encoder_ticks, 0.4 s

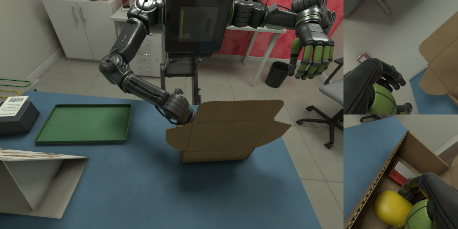R joints 66 27 -72 78 94 -63 -46, 512 -30 818, 0 2 -100, 4 100 2, 53, tips 14 10 124, 21 79 125, 4 78 125, -13 77 121, -28 90 109. L joints 87 67 -62 127 60 -67 49, 493 216 1100, 41 -11 -91, -88 23 -42, 33, tips 15 -23 124, 21 -71 126, 4 -71 126, -13 -72 122, -27 -74 109. Torso joints 367. Base. Camera 883 -204 1367, -68 10 -73, 10 99 4
2797,2351,1229,2933,3121,1332,1522,53,14,10,124,21,79,125,4,78,125,-13,77,121,-28,90,109,3040,2816,1338,3494,2726,1289,2604,33,15,-23,124,21,-71,126,4,-71,126,-13,-72,122,-27,-74,109,367,0,0,2048

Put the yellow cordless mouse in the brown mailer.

2796,2352,1230,2934,3123,1333,1520,61,14,5,124,21,83,125,4,82,125,-13,81,121,-28,95,107,3065,2674,1320,3453,2640,1188,2689,34,15,-22,124,21,-72,126,4,-71,126,-13,-72,122,-27,-73,109,367,0,0,2048
